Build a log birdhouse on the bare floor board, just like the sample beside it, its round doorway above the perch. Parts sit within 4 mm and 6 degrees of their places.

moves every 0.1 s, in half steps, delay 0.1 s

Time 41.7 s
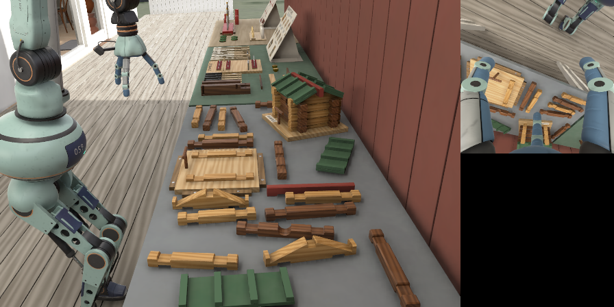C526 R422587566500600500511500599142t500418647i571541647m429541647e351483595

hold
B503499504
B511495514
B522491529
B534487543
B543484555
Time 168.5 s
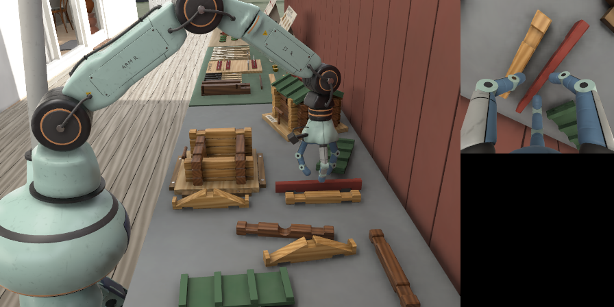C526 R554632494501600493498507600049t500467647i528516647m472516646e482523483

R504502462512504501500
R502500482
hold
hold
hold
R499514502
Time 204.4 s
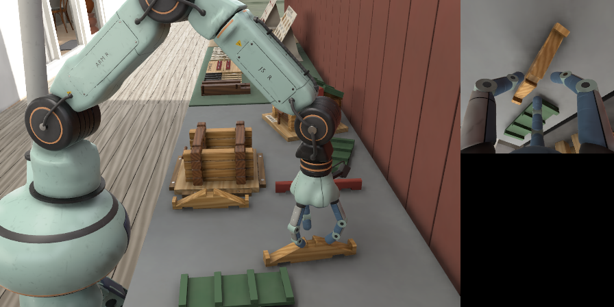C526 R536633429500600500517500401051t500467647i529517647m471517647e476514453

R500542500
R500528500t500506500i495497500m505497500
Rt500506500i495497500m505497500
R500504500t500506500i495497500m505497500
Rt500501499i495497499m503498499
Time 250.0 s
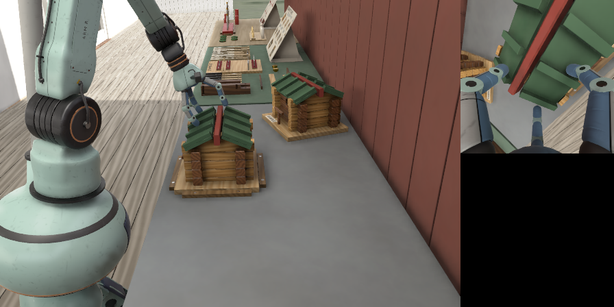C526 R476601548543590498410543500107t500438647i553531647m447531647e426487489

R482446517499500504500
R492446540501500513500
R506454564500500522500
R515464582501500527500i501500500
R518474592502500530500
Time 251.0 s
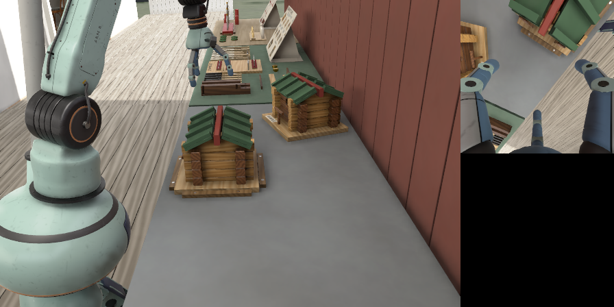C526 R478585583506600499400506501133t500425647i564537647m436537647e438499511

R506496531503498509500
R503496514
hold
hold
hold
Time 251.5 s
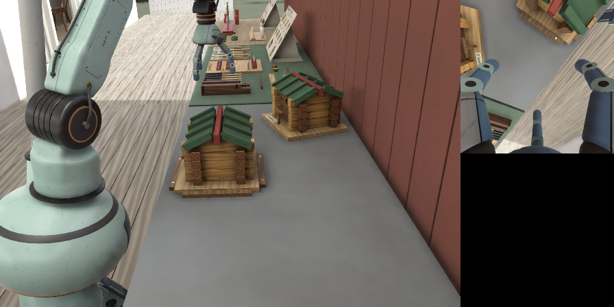C526 R479584588500600500400500500133t500425647i564537647m436537647e440502514

hold
hold
hold
hold
hold
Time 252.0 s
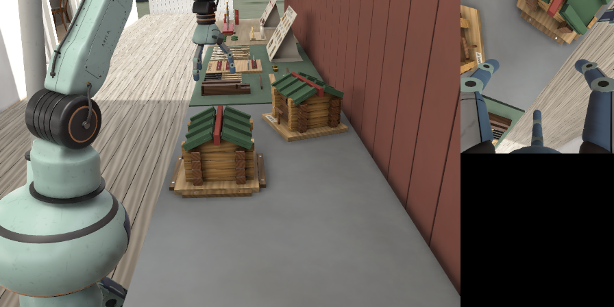C526 R479584588500600500400500500133t500425647i564537647m436537647e440502514

hold
hold
hold
hold
hold
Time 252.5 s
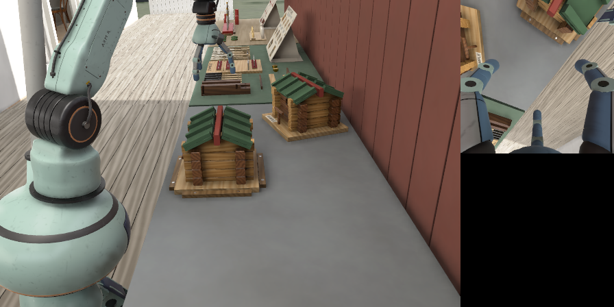C526 R479584588500600500400500500133t500425647i564537647m436537647e440502514

done
